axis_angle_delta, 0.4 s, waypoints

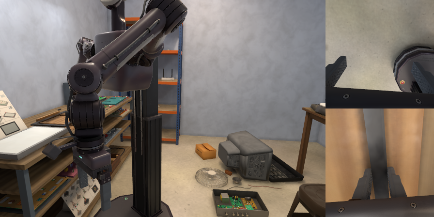R 28 -651 792, 0 0 -100, -61 79 0, 25. L 439 455 897, 0 0 -100, 0 -100 0, 110. Base. Camera 634 899 1223, -68 -69 -23, -71 70 1

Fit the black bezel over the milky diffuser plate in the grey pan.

right position: 0.7 0.8 3.7; gripper: 0.0
left position: 0.0 0.0 0.0
base: 0.0 0.0 0.0
